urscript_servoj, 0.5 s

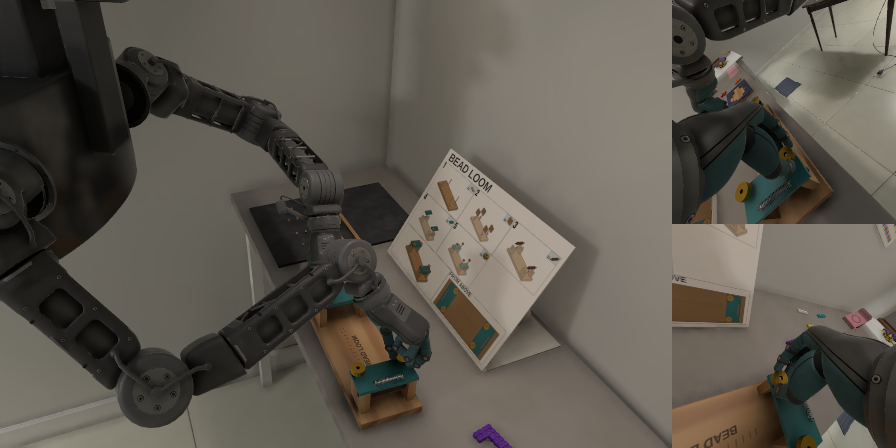R joints 40 13 -49 86 5 -86 62, 613 -65 96, 0 0 -100, 96 -28 0, 16, tips 14 28 124, 26 59 125, 6 60 125, -10 43 56. L joints 44 46 -64 112 68 -57 -18, 440 72 95, -1 1 -100, -29 96 1, 18, tips 15 -29 124, 24 -61 126, 6 -63 125, -10 -43 56. Torso joints 410. Base. Camera 586 -791 866, -11 82 -56, 99 14 0
servoj([0.6984, 0.2198, -0.8610, 1.5009, 0.0866, -1.5060, 1.0747]) # right
rq_move(212) # right
set_thumb([0.014, 0.028, 0.124]) # right
set_index([0.026, 0.059, 0.125]) # right
set_middle([0.006, 0.060, 0.125]) # right
set_ring([-0.010, 0.043, 0.056]) # right
servoj([0.7595, 0.7959, -1.1168, 1.9584, 1.1944, -1.0023, -0.3058]) # left
rq_move(207) # left
set_thumb([0.015, -0.029, 0.124]) # left
set_index([0.024, -0.061, 0.126]) # left
set_middle([0.006, -0.063, 0.125]) # left
set_ring([-0.010, -0.043, 0.056]) # left
set_torso([0.410])
set_base([0.000, 0.000, 0.0000])

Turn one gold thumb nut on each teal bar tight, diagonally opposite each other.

servoj([0.6981, 0.1979, -0.8559, 1.4847, 0.0503, -1.5445, 1.1310]) # right
rq_move(250) # right
set_thumb([0.023, 0.057, 0.113]) # right
set_index([0.021, 0.041, 0.117]) # right
set_middle([0.005, 0.050, 0.121]) # right
servoj([0.7593, 0.7961, -1.1169, 1.9593, 1.1933, -1.0022, -0.3043]) # left
rq_move(248) # left
set_thumb([0.018, -0.043, 0.120]) # left
set_index([0.022, -0.051, 0.123]) # left
set_middle([0.006, -0.056, 0.122]) # left
